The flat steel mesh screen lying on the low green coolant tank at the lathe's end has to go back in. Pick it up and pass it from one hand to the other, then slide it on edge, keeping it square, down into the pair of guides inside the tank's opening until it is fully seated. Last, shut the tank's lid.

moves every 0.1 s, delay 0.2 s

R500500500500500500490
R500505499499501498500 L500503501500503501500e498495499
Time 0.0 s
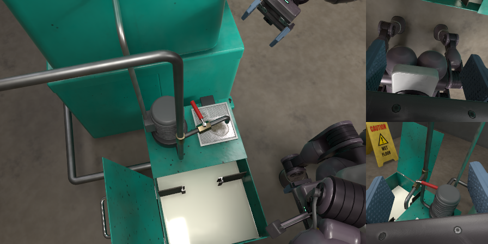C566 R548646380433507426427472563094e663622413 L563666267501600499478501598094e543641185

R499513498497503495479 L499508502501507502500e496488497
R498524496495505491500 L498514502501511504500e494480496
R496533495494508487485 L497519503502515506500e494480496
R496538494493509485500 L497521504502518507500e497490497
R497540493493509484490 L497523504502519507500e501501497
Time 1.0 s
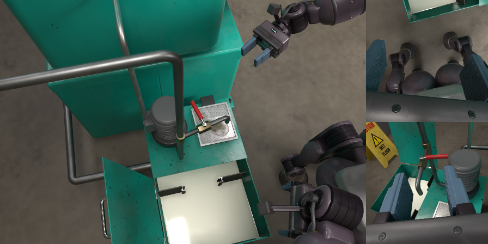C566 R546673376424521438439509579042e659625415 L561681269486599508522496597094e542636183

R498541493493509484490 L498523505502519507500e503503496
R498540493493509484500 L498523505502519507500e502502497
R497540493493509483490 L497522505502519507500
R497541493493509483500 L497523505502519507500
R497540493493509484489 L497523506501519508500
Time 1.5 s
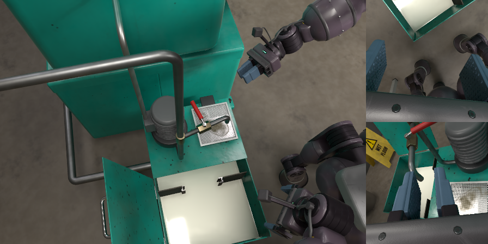C566 R544694372422534447458535584014e652632417 L560693272478596517554497584094e544638182

R498540493492509484500 L497523507500519509500
R498540493492509484500 L497522508500518510500e498504507
R499541493493509484500 L496523508499517510500
R499541493493509484500 L496523509498517511500
R499540492493509484500 L496522510498517511500
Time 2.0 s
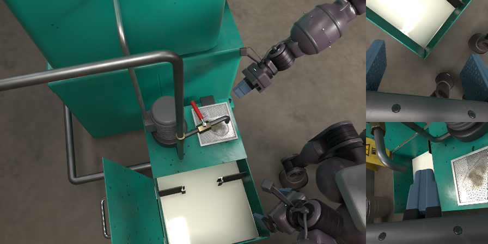C566 R543714368426549453484555582000e642639419 L558705275472592526578506562094e545641183

R498540492492510484500 L496522509498517511500
R498540493492509484500 L496522509498517511500e497506513
R498540493493509484500 L497523509498516512500e497506514
R495539491493509484500 L496523510498516512500
R492538489493509485500 L496522510498516512500
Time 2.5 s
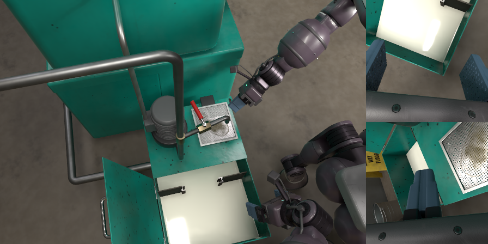C566 R542735365435562457513566574000e630649419 L556716280463587533590525536094e544644189

R487536489493508486500 L496522510498517511500
R483534488494507487500 L497522510497517511500
R479532487495506488500 L497522510497516511500
R477532485495506488500 L498522509498516511500e500507515
R478527487495506490500 L498518507499513510500e500505512
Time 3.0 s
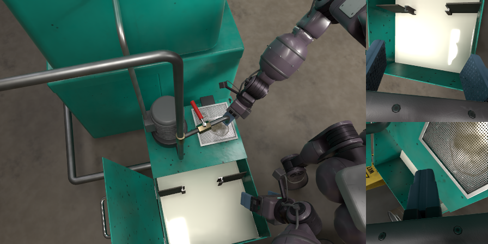C566 R536753359445572457540567562000e613658417 L554728285457580541589544508094e543648196

R482521489496505492500 L498513506499510507500e500503509
R490513494498503494500 L500508504499506504500e500503505
R495506497
R500502500
hold
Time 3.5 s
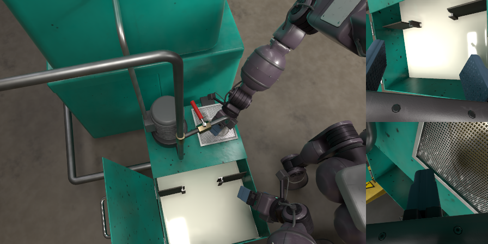C566 R527764354452577457554564555000e594665413 L554735288455575548583555491094e543651201

hold
hold
R501502500
R502503500
R502505500
R502504501
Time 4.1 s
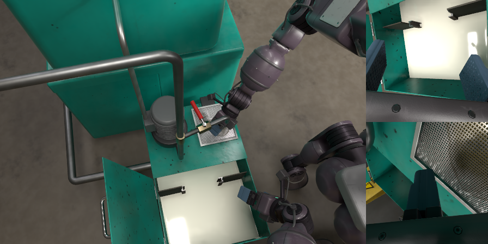C566 R528765354453577457554564555000e594665412 L554735288455575548583555491094e543651201

R502504501500499500500
R503504501
R502504501
R503505501
R502505500
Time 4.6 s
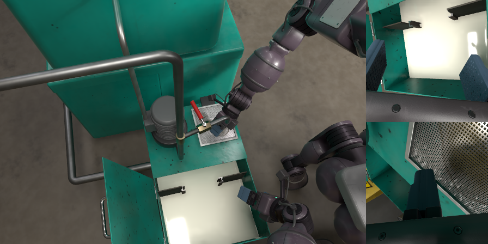C566 R529767354453577456554564555000e594666412 L554735288455575548583555491094e543651201

R501505500
R500505500
R500506500
R500506500
R500505500
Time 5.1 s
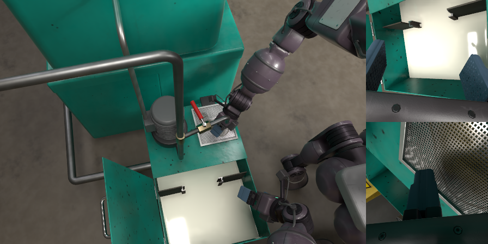C566 R529770354453577456553564555000e594667411 L554735288455575548583555491094e543651201

R499505500
R500506500
R500506500
R501506500
R500500500
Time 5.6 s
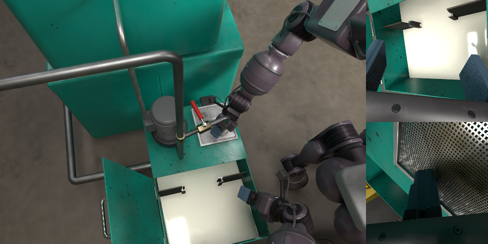C566 R529772354453577456553564555000e593669409 L554735288455575548583555491094e543651201

R500499500500500500500
hold
hold
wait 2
R501501497
R502501494
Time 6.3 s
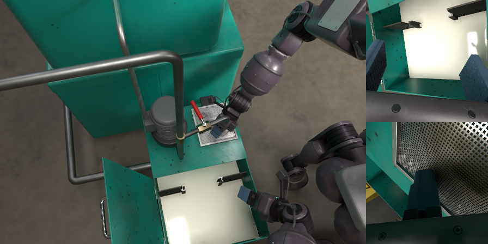C566 R529772354453577456553564555000e593669409 L554735288455575548583555491094e543651201

R503501489
R504501485
R505501479
R505501475
R506501471
